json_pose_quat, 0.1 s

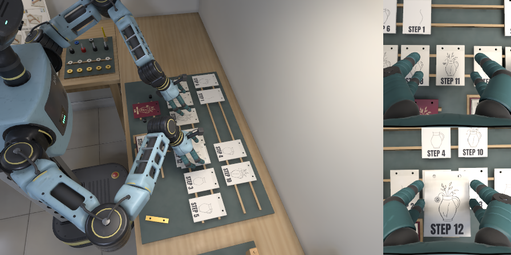R 536 -179 910, 50 0 -87, -1 -100 0, 74, tips 19 -45 131, 19 45 131, -19 47 131, -19 -48 131. L 544 68 913, 54 -1 -84, -1 -100 0, 87, tips 19 52 131, 19 -51 131, -19 -52 131, -19 51 131. Base. Camera 384 -607 1711, 17 55 -82, 97 -23 5
{"right": {"position": [0.536, -0.179, 0.910], "rotation": [0.000, 0.966, -0.007, 0.259], "gripper": 0.074, "thumb": [0.019, -0.045, 0.131], "index": [0.019, 0.045, 0.131], "middle": [-0.019, 0.047, 0.131], "ring": [-0.019, -0.048, 0.131]}, "left": {"position": [0.544, 0.068, 0.913], "rotation": [0.003, 0.960, -0.002, 0.280], "gripper": 0.087, "thumb": [0.019, 0.052, 0.131], "index": [0.019, -0.051, 0.131], "middle": [-0.019, -0.052, 0.131], "ring": [-0.019, 0.051, 0.131]}, "base": [0.000, 0.000, 0.000]}

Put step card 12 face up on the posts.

{"right": {"position": [0.485, -0.125, 0.914], "rotation": [-0.001, 0.972, -0.008, 0.233], "index": [0.019, 0.046, 0.131], "middle": [-0.019, 0.031, 0.130], "ring": [-0.019, -0.031, 0.131]}, "left": {"position": [0.562, 0.084, 0.893], "rotation": [0.000, 0.954, -0.003, 0.300], "index": [0.019, -0.052, 0.131]}}
